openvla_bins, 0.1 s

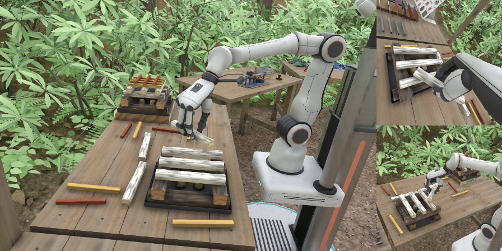R 24 25 989, -4 91 42, -76 25 -60, 21, tips 22 46 176, 34 87 178, 8 87 177, -14 61 79, -31 59 72. Base. Camera 600, 6 -90 -42

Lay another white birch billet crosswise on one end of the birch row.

131 129 116 127 141 133 11 128 128 128 128 128 128 128 128 128 128 128 128 128 128 128 128 128 128
